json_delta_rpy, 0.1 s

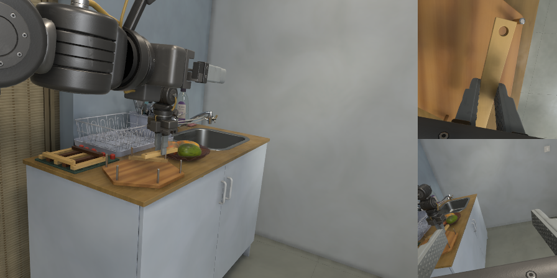R 589 -252 1288, 52 85 -9, 85 -52 0, 110. L 556 421 965, 0 0 -100, 72 -70 0, 20. Base. Camera 568 -764 1311, 13 96 -24, 99 -11 9

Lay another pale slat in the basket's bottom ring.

{"left": {"position": {"x": 7.9, "y": -2.7, "z": -6.2}, "rotation": {"roll": -0.1, "pitch": 0.0, "yaw": 1.7}, "grip": 0.00}}
